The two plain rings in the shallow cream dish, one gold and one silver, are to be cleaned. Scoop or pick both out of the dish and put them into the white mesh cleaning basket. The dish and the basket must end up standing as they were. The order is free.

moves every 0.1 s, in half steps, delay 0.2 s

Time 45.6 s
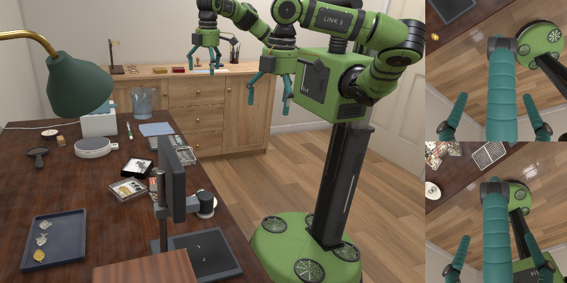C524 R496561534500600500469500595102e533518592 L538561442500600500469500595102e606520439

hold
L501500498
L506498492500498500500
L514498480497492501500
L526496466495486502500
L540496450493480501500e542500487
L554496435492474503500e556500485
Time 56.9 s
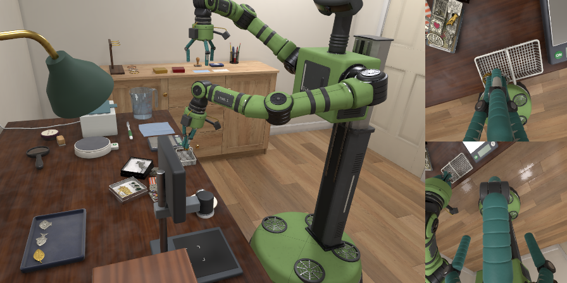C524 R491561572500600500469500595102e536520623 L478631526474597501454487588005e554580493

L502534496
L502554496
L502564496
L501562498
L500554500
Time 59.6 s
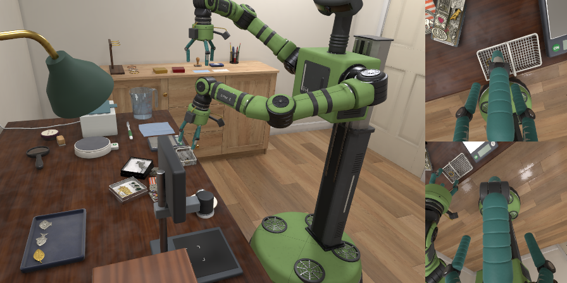C524 R491561572500600500469500595102e536521623 L482624526474596501455487588073e554578487

hold
L502496501
hold
hold
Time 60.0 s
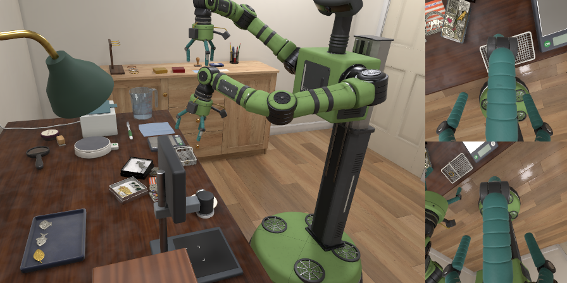C524 R491561572500600500469500595102e536521623 L483618526474596501454487588102e554577486

hold
hold
hold
hold
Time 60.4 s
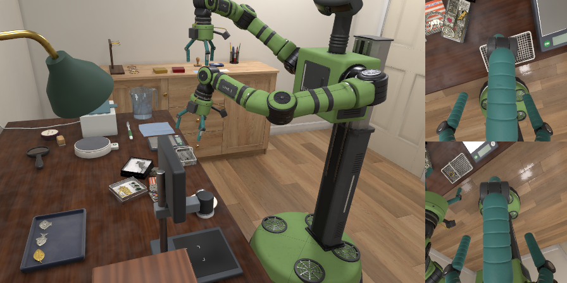C524 R491561572500600500469500595102e536521623 L483618526474596501454487588102e554577486

hold
hold
hold
hold
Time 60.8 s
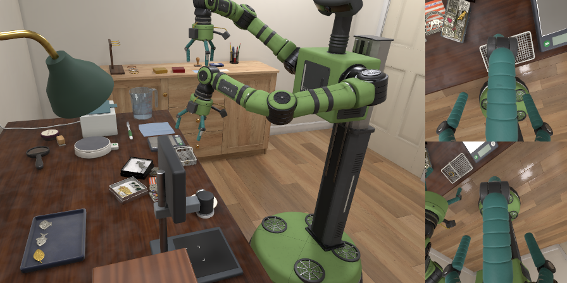C524 R491561572500600500469500595102e536521623 L483618526474596501454487588102e554577486

done
